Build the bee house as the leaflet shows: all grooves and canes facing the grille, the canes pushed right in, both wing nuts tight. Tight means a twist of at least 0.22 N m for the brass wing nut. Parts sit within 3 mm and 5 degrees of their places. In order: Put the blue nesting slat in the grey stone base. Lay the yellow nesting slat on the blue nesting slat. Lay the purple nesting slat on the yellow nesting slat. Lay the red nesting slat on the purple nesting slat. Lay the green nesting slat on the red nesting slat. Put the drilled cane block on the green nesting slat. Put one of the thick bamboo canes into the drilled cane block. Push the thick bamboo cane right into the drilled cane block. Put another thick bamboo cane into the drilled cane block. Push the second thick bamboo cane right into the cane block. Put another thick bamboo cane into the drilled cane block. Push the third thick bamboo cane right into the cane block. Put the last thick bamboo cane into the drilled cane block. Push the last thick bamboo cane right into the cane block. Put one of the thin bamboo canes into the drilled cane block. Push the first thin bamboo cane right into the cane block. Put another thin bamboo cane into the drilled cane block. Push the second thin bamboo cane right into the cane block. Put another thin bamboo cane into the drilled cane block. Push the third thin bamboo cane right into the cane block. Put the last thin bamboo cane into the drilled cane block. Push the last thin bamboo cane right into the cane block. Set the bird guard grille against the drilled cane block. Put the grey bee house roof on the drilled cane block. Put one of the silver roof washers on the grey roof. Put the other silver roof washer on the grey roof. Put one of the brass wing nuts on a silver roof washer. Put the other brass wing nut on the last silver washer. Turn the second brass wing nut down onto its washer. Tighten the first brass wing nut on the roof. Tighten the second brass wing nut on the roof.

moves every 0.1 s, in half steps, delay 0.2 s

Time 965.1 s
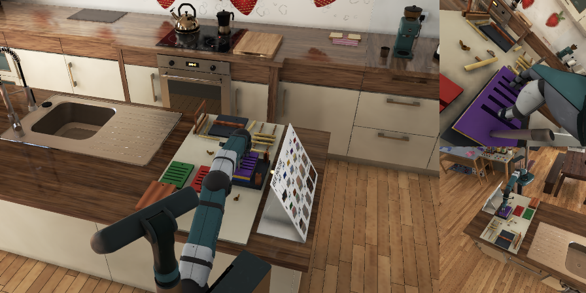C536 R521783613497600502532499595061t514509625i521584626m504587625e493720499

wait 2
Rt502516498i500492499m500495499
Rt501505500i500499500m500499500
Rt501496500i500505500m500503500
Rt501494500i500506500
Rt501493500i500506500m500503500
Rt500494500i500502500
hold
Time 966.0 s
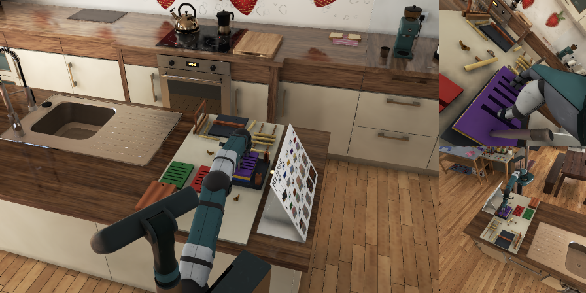C536 R521783613497600502532499595064t515508625i521586626m504588625e493720499

hold
hold
Rt500504500i500498500m500498500
Rt500510500i500494500m500496500
Rt500515500i500491500m500495500
R500500500t500498500i500503500m500502500
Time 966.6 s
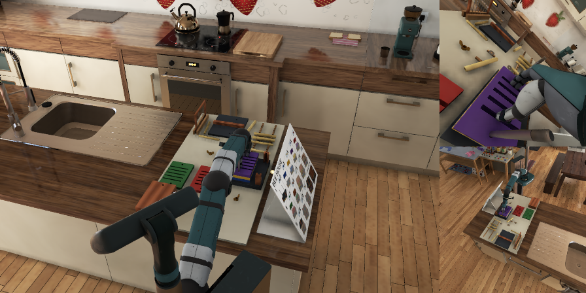C536 R521783613497600502532499595072t515503625i521590626m504590625e493720499

R500494500t500493499e500494500
R500482500t500492499e500482500
R500466500e500468500
R500454500t500499500e500460500
R500448500t500501500e500458500
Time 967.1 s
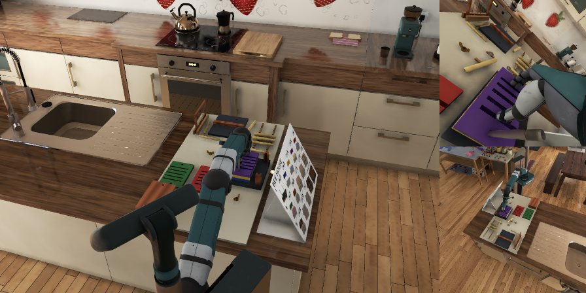C536 R521780613497600502532499595072t515503624i521590626m504590625e493719499

R500454500e500458500
R500460500e500458500
R500462500e500458500
R500458500e500458500
R498458500e500458500
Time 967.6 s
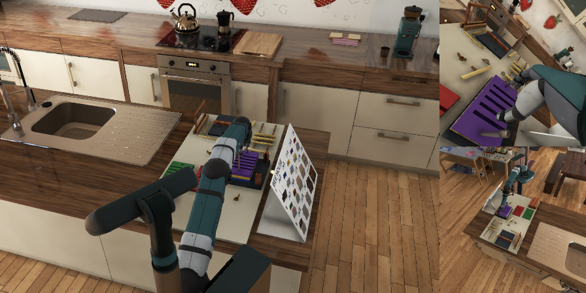C536 R521769613497600502532499595072t515503624i521590626m504590625e493707499

R498458500e500460500
R500460500e500462500
R500462500e500462500
R500464500e500462500
R500472500e500462502
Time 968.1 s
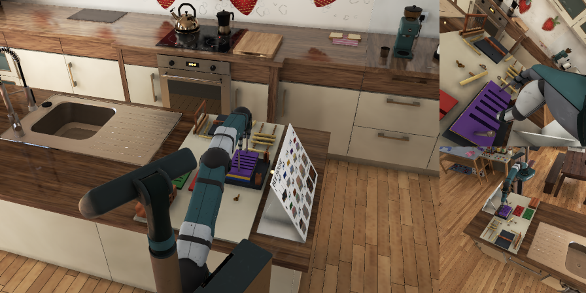C536 R521756613497600502532499595072t515503624i521590626m504590625e493696499

R500484500e500472502
hold
hold
hold
hold
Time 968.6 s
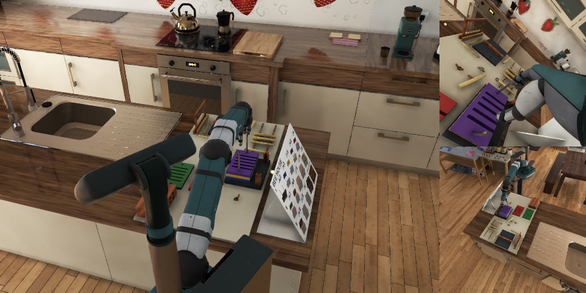C536 R521752613497600502532499595072t515503624i521590626m504590625e493689499

R500498498
R504496488500498498500
R509492475499498496500
R518484454499496494500
R527480435499496492500
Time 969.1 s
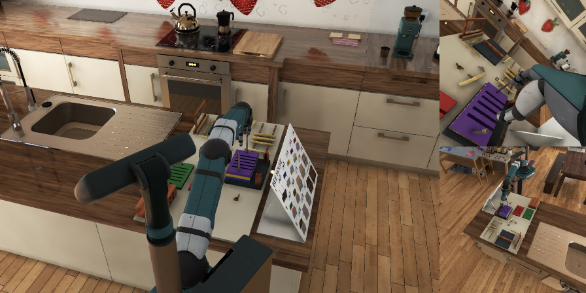C536 R521751612498600502531499595072t515503624i521590626m504590625e493687498

R533484418497496490500
R539498406497496490500
R539520408497496490500
R536538414495496489500
R533548424495496489500
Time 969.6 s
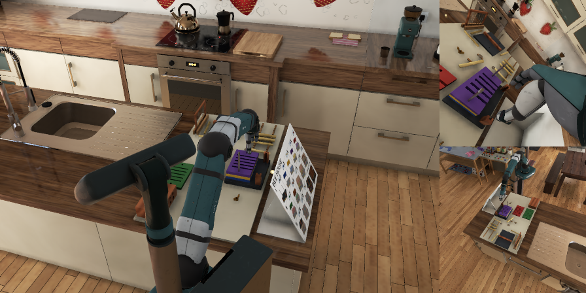C536 R530749591507600501527497596072t515503624i521590626m504590625e493671485

R529548435497498492500
R523536453
R514520472498500498500
R508508487
hold
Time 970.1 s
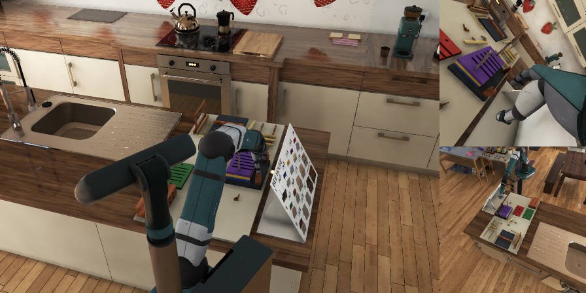C536 R537759575514599500525497597072t515503624i521590626m504590625e494665476

hold
R500500500
B499500501
B493500511
B482500528
R500498498500498500500 B473499541
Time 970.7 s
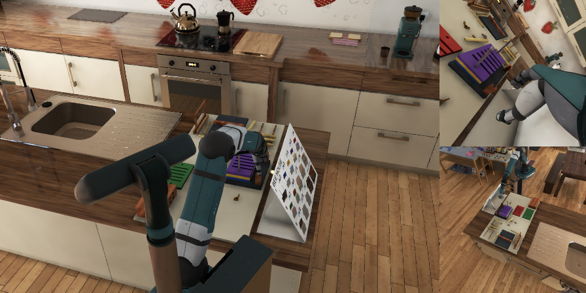C536 R538761574514599499525497597072t515503624i521590626m504590625e495665476

B471499543
B478499533
B490500517
R497502504 B498500515
B501500527
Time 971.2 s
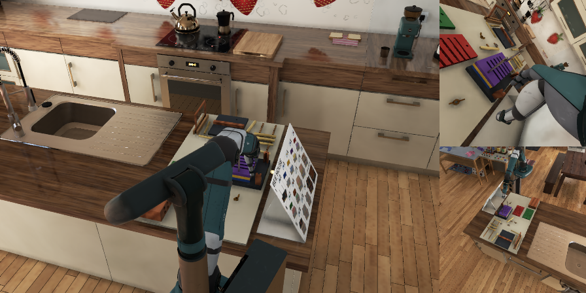C536 R528760572515599501512497599072t515503624i521590626m504590625e497665470

R500500498500500500500 B501500540
R500498498 B500500539
B500500525
B504500513
R502502500 B515500515
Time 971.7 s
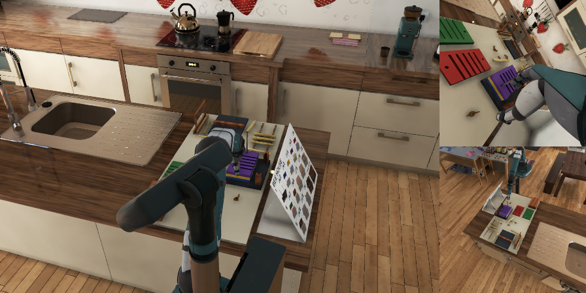C536 R511760575515599502502497600072t515503624i521590626m504590625e491665470

B530501529
B544502543
R492500501 B552502551
B555502553
B551502551
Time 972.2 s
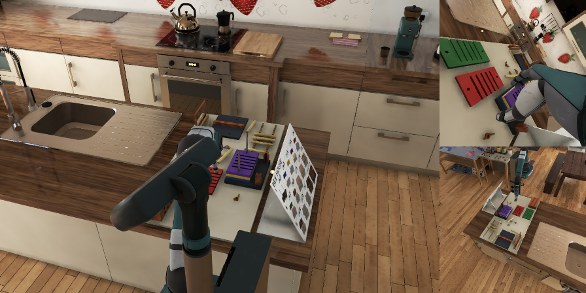C536 R484761580514599504492497600072t515503624i521590626m504590625e475665473

B542502542
B528501528
R506498499 B513500510
R508498499 B510500493
B520500478
